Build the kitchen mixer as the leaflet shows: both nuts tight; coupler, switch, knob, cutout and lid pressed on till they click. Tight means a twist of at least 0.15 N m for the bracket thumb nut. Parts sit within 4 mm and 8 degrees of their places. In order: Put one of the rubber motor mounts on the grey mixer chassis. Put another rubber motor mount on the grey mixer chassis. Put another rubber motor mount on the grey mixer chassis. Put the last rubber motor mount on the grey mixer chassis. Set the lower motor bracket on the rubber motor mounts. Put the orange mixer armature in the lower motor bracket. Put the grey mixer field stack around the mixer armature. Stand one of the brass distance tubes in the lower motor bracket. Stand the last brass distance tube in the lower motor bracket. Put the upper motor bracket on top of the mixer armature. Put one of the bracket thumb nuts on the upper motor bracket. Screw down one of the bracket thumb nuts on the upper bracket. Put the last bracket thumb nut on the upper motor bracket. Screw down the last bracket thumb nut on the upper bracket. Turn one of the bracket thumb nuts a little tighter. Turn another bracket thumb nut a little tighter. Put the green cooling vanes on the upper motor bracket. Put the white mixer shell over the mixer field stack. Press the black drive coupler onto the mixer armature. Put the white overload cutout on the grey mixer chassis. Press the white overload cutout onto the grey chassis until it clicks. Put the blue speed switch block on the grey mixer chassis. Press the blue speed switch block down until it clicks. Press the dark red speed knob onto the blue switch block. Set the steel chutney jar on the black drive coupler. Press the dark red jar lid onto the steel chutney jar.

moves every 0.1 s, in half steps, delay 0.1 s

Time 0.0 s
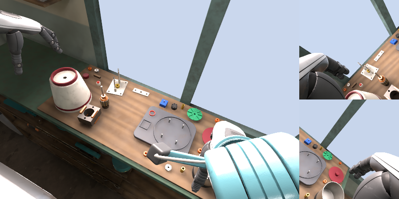C549 R538586280500600500554500584096t515488623i521606624m504606625e550591217 L435579343500600500446500416096t515512623i521394624m504394625e372583330

hold
R499496498 L500496500
R499488498e497490497 L499488498e499490496
R497478497e494480496 L499478496e498480494
R497470497502500499500e494472496 L496468495502500499500e497472492
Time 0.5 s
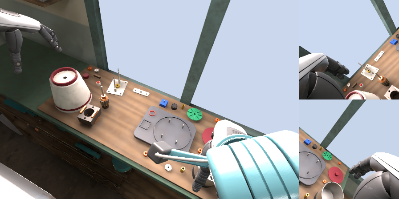C549 R538585280500600500554500584096t515488623i521606624m504606625e549591217 L435578343500600500446500416096t515512623i521394624m504394625e372582329

R497462497e492466494 L497462497e499466490
R499454498e487460500 L499454498e503460489
R499444498e484454503 L499446498e508456487
R499448498e486454503 L499448498e506456487
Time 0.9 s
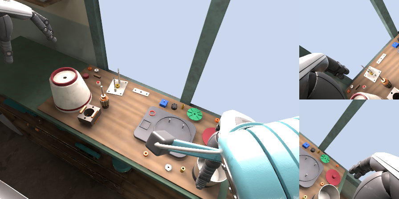C549 R537576279500600501554499584096t515488623i521606624m504606625e547583216 L434568342500600501446501416096t515512623i521394624m504394625e372575327

R500452500e487456500 L499452498e503458489
R500452500e489456497 L500452500e503458489
R500454500e489456497 L500454500e501458489
R500456500e489458497 L500456500e501458489
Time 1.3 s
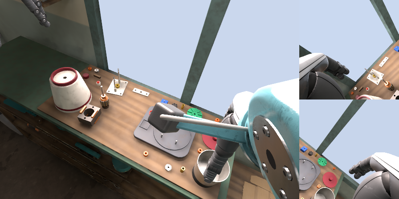C549 R537565279500600501554499584096t515488623i521606624m504606625e544574216 L434558342500600500446501416096t515512623i521394624m504394625e373566324

R500456500e489458497 L500456500e501458489
R500454500e489458497 L500454500e503458489
R500454500e489456497 L500454500e503458489
R500454500e487458500 L500454500e503458489
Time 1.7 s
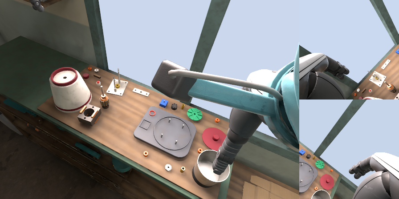C549 R537555279500600501554500584096t515488623i521606624m504606625e542564216 L434548342500600501446501416096t515512623i521394624m504394625e374556322

R501454502e487458500 L501454502e504458488
R501458502e489460499 L501456502e503460491
R500454500e487458500 L500454500e505458490
R500454500e487458500 L500454500e504458488
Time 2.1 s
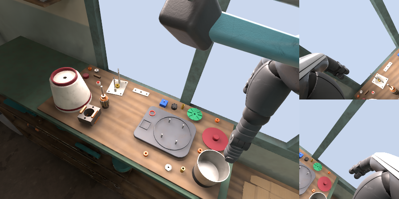C549 R537545279500600501554499584096t515488623i521606624m504606625e539553216 L434537342500600500446501416096t515512623i521394624m504394625e375545319

R500458500e489460499 L501460502e503462491
R501460502e489460499 L501458502e503462491
R501458502e489460499 L503460501e503460491
R501456502e488458502 L503456501e505458490
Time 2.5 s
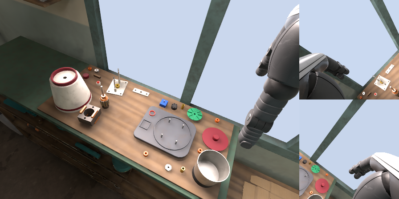C549 R537537279500600500554500584096t515488623i521606624m504606625e537547216 L434529342500600500446501416096t515512623i521394624m504394625e376539317

R503456501e488458502 L501456502e507458489
R503458501e488460502 L501458502e507460489
R501464502e490464501 L501464502e506464492
R501466502e492466501 L503466503500500500500e506466494
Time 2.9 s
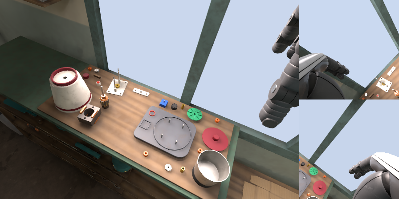C549 R538528279500600501554500584096t515488623i521606624m504606625e534538216 L434521342500600500446500416096t515512623i521394624m504394625e377530315

R501470504e494468500 L503470503e501468497
R501478504e497474499 L501478502e497474499
R501488502498500501500e500484500 L501488502e498486501
R503498501
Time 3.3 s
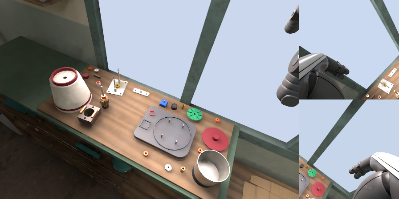C549 R538522280500600500554500584096t515488623i521606624m504606625e533532216 L435515343500600500446500416096t515512623i521394624m504394625e378524314

hold
L500500500
hold
hold
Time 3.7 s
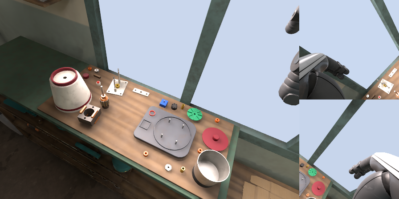C549 R538523280500600500554500584096t515488623i521606624m504606625e533531216 L435515343500600500446500416096t515512623i521394624m504394625e378524314

R497522491500490500500e520514477 L503524489500508500500e478512509
R494550481502478499500e538530449 L505556477500518500500e452528520
R491578467500466500500e551548424 L509590463498530501500e429542526
R487596460500458500500e551562413 L512610454498536501500e429554528
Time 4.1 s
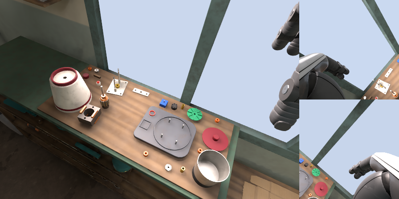C549 R537529278501600500545499589096t515488623i521606624m504606625e537534212 L436523340500600501439501421096t515512623i521394624m504394625e373526316

R485610454501454502500e547576413 L512624448498540501500e441568530
R484618453499450503500e537584416 L514630447497542499500e449580530
R484618453499448503500 L514630447497544499500e455578523
R484616453500450500500 L512628448497544499500e465582520
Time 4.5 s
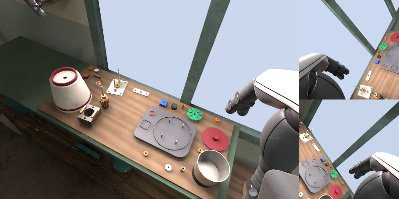C549 R534552269501600500513500599096t515488623i521606624m504606625e546549194 L438549330500600501419500441096t515512623i521394624m504394625e360540322

R484616453500450500500 L512628448498542501500
R486614452499450503500 L514628447498542501500
R487608456499452503500 L514628447498542501500
R487598460500458500500 L514626447497542499500
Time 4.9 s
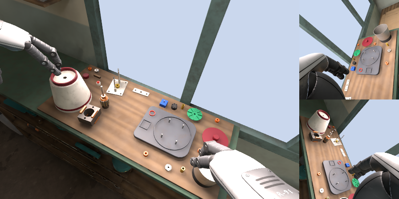C549 R531576259500600500477500597096t515488623i521606624m504606625e548563177 L441576319500600500405500468096t515512623i521394624m504394625e354556326

R489582466500464500500 L511620452497540499500
R491566473500472500500 L510612454500536500500e491550499
R495538485499484503500 L510596461500530500500
R498514494 L508574468500524500500
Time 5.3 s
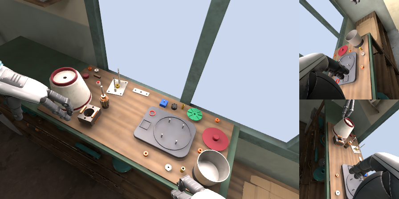C549 R529593252500600500454500589096t515488623i521606624m504606625e545567165 L444602308500600500400500498096t515512623i521394624m504394625e351571326

L505542484498514501500
L501514496
hold
L500500500
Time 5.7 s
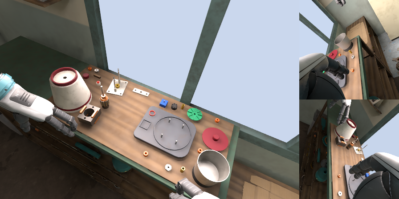C549 R529593252500600500454500589096t515488623i521606624m504606625e545568165 L444608305500600499400500504096t515512623i521394624m504394625e352573326

hold
L500500500
B501500500
B502499500
B503498501
B504498501
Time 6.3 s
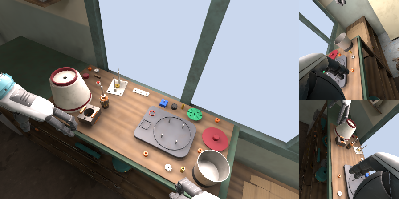C549 R529593252500600500454500589096t515488623i521606624m504606625e545567165 L444608306500600499400500504096t515512623i521394624m504394625e352574326

B504498501
B505498502
B506497502
B507496502
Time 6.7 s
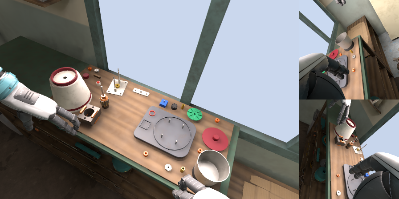C549 R531593254500600500454500589096t515488623i521606624m504606625e547568167 L446608307500600499400500503096t515512623i521394624m504394625e353574327

B508496502
B508496502
B508496502
B509496502
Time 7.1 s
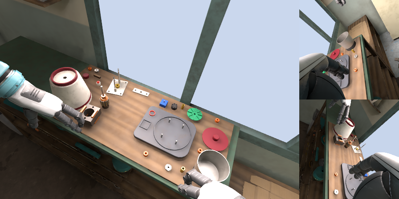C549 R534593257500600500453500588096t515488623i521606624m504606625e551568169 L449608309500600499400500503096t515512623i521394624m504394625e356573329

B510496502
B510496502
B509495503
B509495503
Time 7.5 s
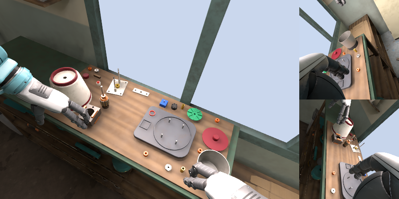C549 R537593260500600500453500588096t515488623i521606624m504606625e555568173 L452608312500600499400500502096t515512623i521394624m504394625e359573331

B509496503
B509496502
B509496502
B509496502
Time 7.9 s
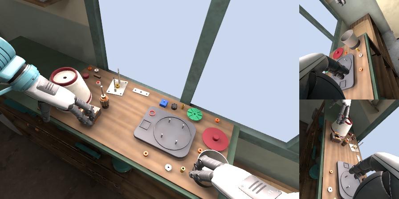C549 R540593263500600500452500588096t515488623i521606624m504606625e559568176 L455608314500600499400500501096t515512623i521394624m504394625e362573333

B508496502
B508496502
B507496502
B506497502
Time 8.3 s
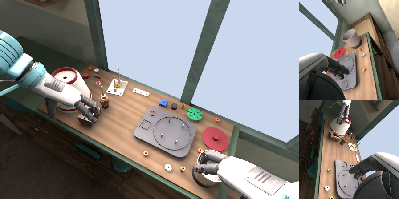C549 R543593266500600500451500587096t515488623i521606624m504606625e563568179 L457608317500600499400500501096t515512623i521394624m504394625e364574334

B505498501
B505498501
B504498501
B503498501
